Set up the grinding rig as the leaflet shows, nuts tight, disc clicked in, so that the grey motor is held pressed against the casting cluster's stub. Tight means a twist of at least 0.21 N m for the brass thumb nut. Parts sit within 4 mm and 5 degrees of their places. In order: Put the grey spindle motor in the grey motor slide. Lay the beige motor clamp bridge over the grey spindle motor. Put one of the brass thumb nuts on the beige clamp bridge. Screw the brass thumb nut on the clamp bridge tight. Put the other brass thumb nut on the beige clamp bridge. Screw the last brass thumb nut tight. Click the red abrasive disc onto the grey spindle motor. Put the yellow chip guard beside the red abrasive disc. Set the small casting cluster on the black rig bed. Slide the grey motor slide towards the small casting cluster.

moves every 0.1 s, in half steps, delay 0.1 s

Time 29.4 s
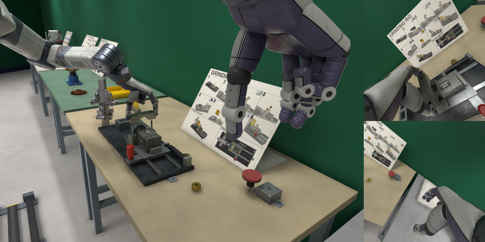C523 R519523312500600500587500549071t515504624i523590626m506590625r490541566l478539559e449459235 L462578454499600500418499443091t516506624i523400625m506401626r490457556l478458551e370534483

hold
L500500500
L500504500501500502500
L500506500503502503500
L502506499
L500506500501502502500
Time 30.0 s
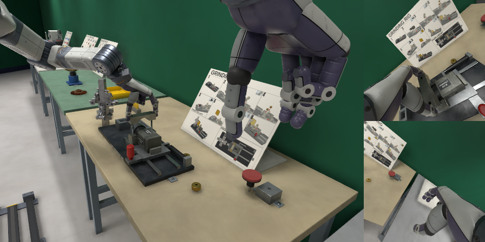C523 R519523312500600500587500549071t515504624i523590626m506590625r490541566l478539559e449459235 L462579454498600501418499443091t516506624i523400625m506401626r490457556l478458551e370534483

L500510500
L500512500t500451497i499526502m500525498
L500512500
L500510500
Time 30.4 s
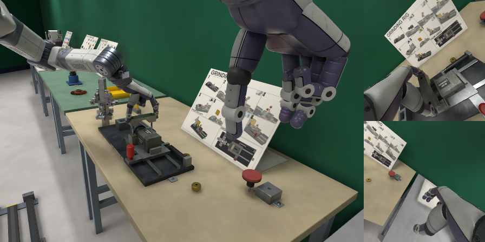C523 R519523312500600500587500549071t515504624i523590626m506590625r490541566l478539559e449459235 L462581454498600501417499444091t515506624i523400625m506401626r490457556l478458551e370535482

L500510500
L500510500
L500510500
L500510500
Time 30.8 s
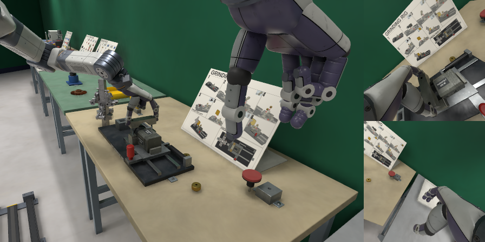C523 R519523312500600500587500549071t515504624i523590626m506590625r490541566l478539559e449459235 L463583454498600501417499444091t514506624i524400625m507400626r490457556l478458551e370536482

L500510500
L500510500
L500510500
L500512500t503452498
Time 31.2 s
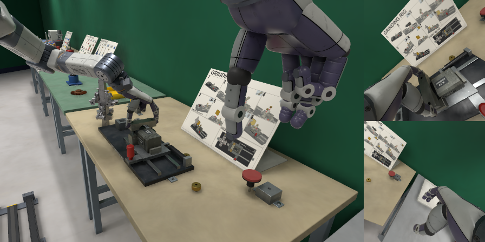C523 R519523312500600500587500549071t515504624i523590626m506590625r490541566l478539559e449459235 L463586454498600501417499444091t514506624i524400625m507400626r490457556l478458551e370537481

L498512501
L498510501
L500510500
L500510500
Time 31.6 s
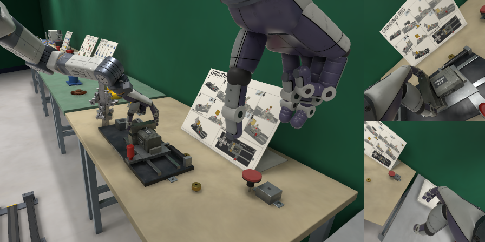C523 R519523312500600500587500549071t515504624i523590626m506590625r490541566l478539559e449459235 L462588455498600501417499444091t515506624i524400625m507401626r490457556l478458551e370537481

L500512500
L500508500
hold
L499500498
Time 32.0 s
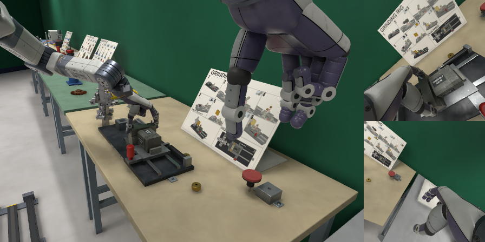C523 R519523312500600500587500549071t515504624i523590626m506590625r490541566l478539559e449459235 L462591455497600501417499444091t515506624i524400625m507400626r490457556l478458551e369538480

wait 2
Lt501463501i499520503m499519500
L500498500t500488502i500507502m500506501
Lt500501500i500499500m500499500
Lt500503500i500498500m500497500
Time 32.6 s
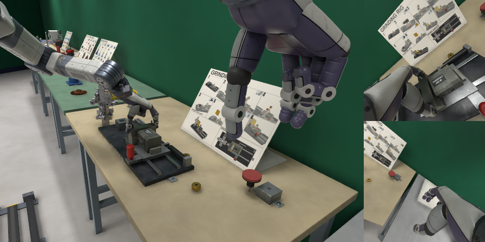C523 R519523312500600500587500549071t515504624i523590626m506590625r490541566l478539559e449459235 L462590454498600501417499444094t515508624i524398625m507399626r490457556l478458551e369538480

Lt500504499i500496499m500495500
Lt500503499i500497499m500495500r500502504l500501504
Li500498499l500501503
Li500498499r500502507l501502505
Lr500500504l500500503
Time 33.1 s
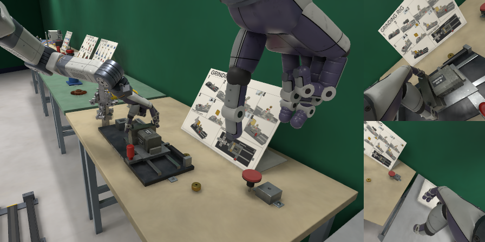C523 R519523312500600500587500549071t515504624i523590626m506590625r490541566l478539559e449459235 L462590454498600501417499444096t515512623i524395625m507394626r490459559l478459553e369538480

Li500497499r500500502l500500503
Lr500500502l500500503
Li500497499l501500502
Li500499500r500500502
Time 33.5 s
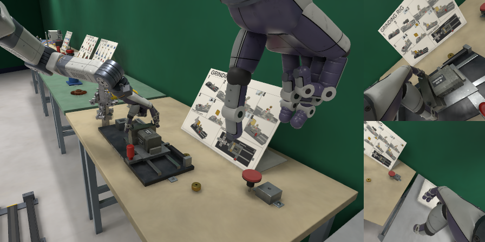C523 R519523312500600500587500549071t515504624i523590626m506590625r490541566l478539559e449459235 L462590454498600501417499444096t515512623i524394624m507394626r490459563l478460557e369538480

Li500501500r500500502l501500501
hold
Ll500501501
hold
hold
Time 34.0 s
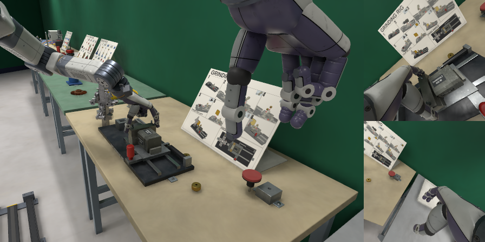C523 R519523312500600500587500549071t515504624i523590626m506590625r490541566l478539559e449459235 L462590454498600501417499444096t515512623i524394624m507394626r490459566l478461560e369538480

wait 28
L500488500
L500474500t500489502i500508502m500506500
L503456500500502500500t500482502i500517502m500512500
L509448498498506501500t500484501
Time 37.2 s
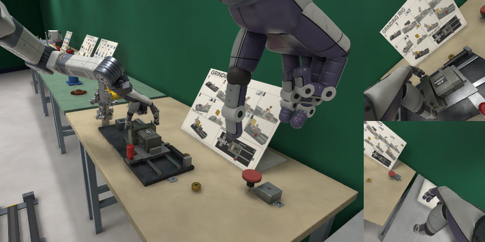C523 R519523312500600500587500549071t515504624i523590626m506590625r490541566l478539559e449459235 L462587454498600501417499444094t515507624i524399625m507397626r490459566l478461560e370537481

L517452495500514500500t500488500i500511500m500511500
L529462491500524500500t500488500i500510500m500511500e519482510
L546466486500538500500t500492500i500510500m500511500
L561468481498548501500t500494500i500510500m500512500
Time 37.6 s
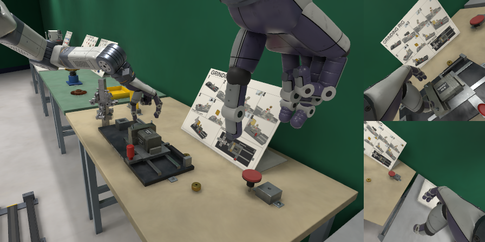C523 R519523312500600500587500549071t515504624i523590626m506590625r490541566l478539559e449459235 L467577453498600501410499456059t515489625i524416626m506412626r490459566l478461560e372534483

L571476478497554500500t500497500i500504500m500510500
L577484475497556500500t500497500i500504500m500506500
L572496476499554498500t500497500m500503500
L567510479497552497500i500503499m500503499
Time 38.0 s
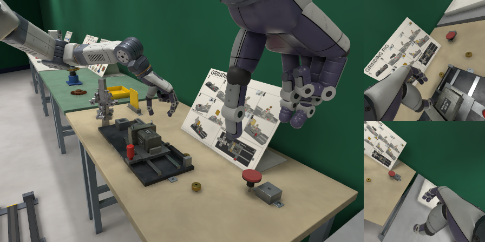C523 R519523312500600500587500549071t515504624i523590626m506590625r490541566l478539559e449459235 L482573448497600501400497493045t515484625i524424626m506423626r490459566l478461560e382533482

L559528483497552497500t501489498i500507499m500507498r500500498l500500498
L552542484499554498500t500499500i500499500m500500499r500501500l501500500
L548554485499558498500i500498500m500498500
L543564486499558498500l500500501
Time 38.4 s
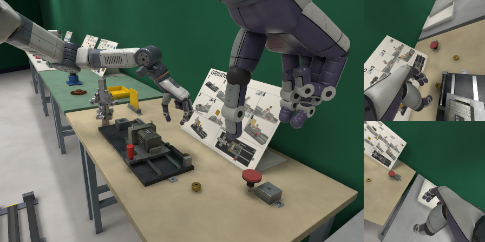C523 R519523312500600500587500549071t515504624i523590626m506590625r490541566l478539559e449459235 L494579444498600501405498531037t515479624i524427625m506427624r490460565l479461559e393535479

L538568488499556498500i500499500m500499501r500500501
L530570489499552498500
L520566493499540498500
L514560495500528497500
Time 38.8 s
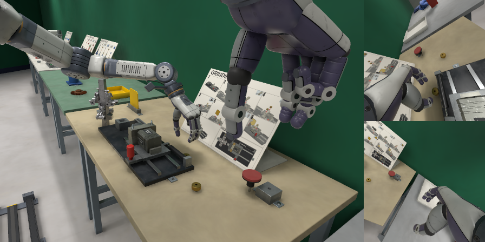C523 R519523312500600500587500549071t515504624i523590626m506590625r490541566l478539559e449459235 L501594442499600500424499565042t515482624i524425625m506425625r490460566l478461560e404539472

L506546498500516497500
L502530499
L498514501
L500504500
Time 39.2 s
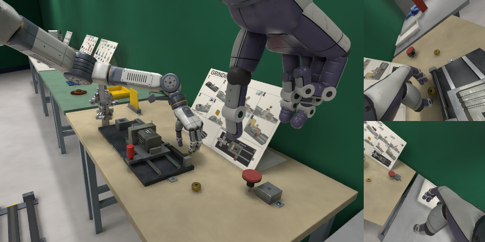C523 R519523312500600500587500549071t515504624i523590626m506590625r490541566l478539559e449459235 L503602441500600499431500572042t515482624i524425625m506425626r490460566l478461560e408543468

hold
hold
L500508500501500502500t500499500i500501500m500501500
L502518499
L502528499
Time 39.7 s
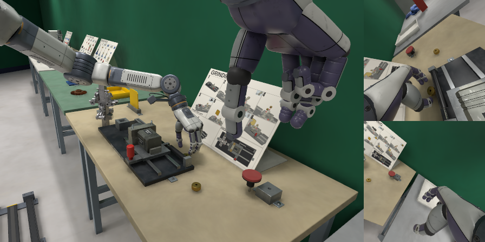C523 R519523312500600500587500549071t515504624i523590626m506590625r490541566l478539559e449459235 L503603442499600500430499572041t515481624i524425625m506425625r490460566l478461560e408543467

L502534499
L500530500
L500520500t500495500i500505500m500505500
L500510500
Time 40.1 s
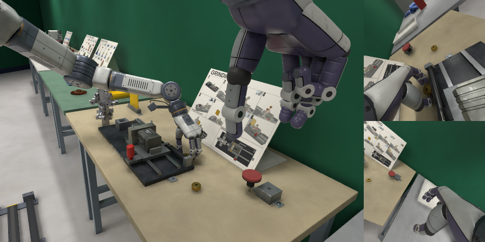C523 R519523312500600500587500549071t515504624i523590626m506590625r490541566l478539559e449459235 L503609441499600500430499572040t515481624i524426625m506426625r490460566l478461560e409545465

Lt500495500i500505500m500505500
L500502500t500495500i500505500m500506500
Lt500496500i500505500m500505500
Lt500495500i500505500m500506500
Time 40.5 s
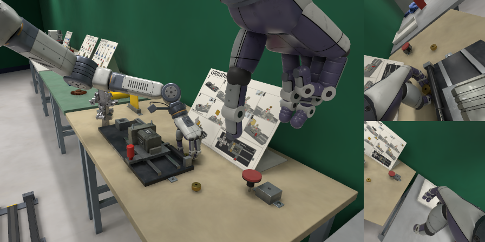C523 R519523312500600500587500549071t515504624i523590626m506590625r490541566l478539559e449459235 L503610441499600500430499572026t515474625i524433625m506433626r490460566l478461560e409546464

Lt500498500i500505500m500506500
Lt500495498i500502499m500503498r500500499
Lt501485496i499505498m499505497r500500498l501500498
Lt502478493i499508497m499507496r500500497
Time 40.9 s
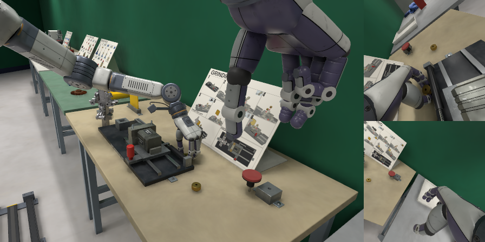C523 R519523312500600500587500549071t515504624i523590626m506590625r490541566l478539559e449459235 L503610441499600500430499572022t515474624i524435625m506436625r490460566l478461560e409546464

Lt501484495i499507498m500507497r500500497l501500497
Lt501485496i499508498m500508497r500500497
L500492500r500500497l501500497
L500482500r500500497
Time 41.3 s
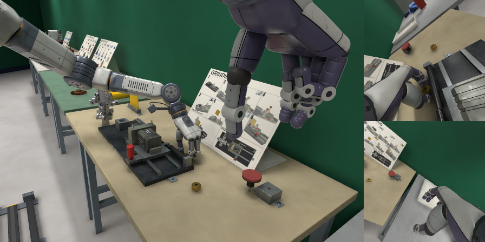C523 R519523312500600500587500549071t515504624i523590626m506590625r490541566l478539559e449459235 L503610441499600500430499572020t515471624i524435625m506436625r490460562l479461556e409546464

L498466504500494500500
L495452512500484500500r500500497l500500498
L490442525500470500500
L485440534500458500500t501483495i498509498m500508497r500499498l500499498e456472544
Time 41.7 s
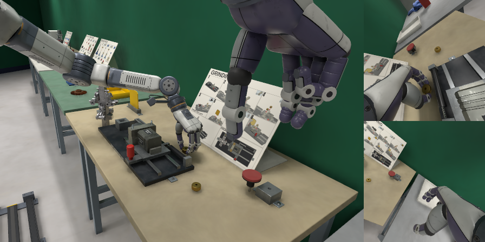C523 R519523312500600500587500549071t515504624i523590626m506590625r490541566l478539559e449459235 L502603443499600500425499566020t515471624i524435625m506436625r491461559l479461554e407544467

L480440541500448500500t502480494i498510497m500509496
L477440544500442500500t502478493i498511497m500511496r499499499l500499499
L473444542500440500500i498512496r499499499l500499499
L471446536500440500500
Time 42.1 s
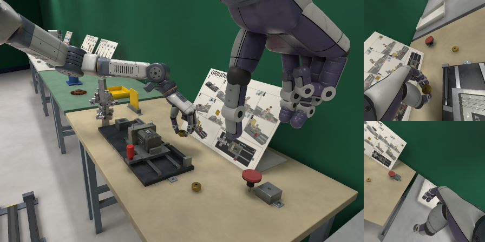C523 R519523313500600500587500549071t515504624i523590626m506590625r490541566l478539559e449459235 L498590452499600500406499534020t515471624i524435625m506436625r490460557l479460552e397538476

L465450533500440500500r500498499l500499499
L461458529500440500500
L456462523500440500500
L451468517500440500500
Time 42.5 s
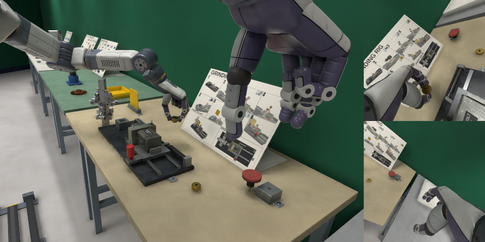C523 R519523312500600500587500549071t515504624i523590626m506590625r490541566l478539559e449459235 L490581458500600500400500492020t515471624i524436625m506437625r490458556l478458551e388535481

L447472512500440500500
L441480506500442500500
L442488500500448500500
L449494497498456501500
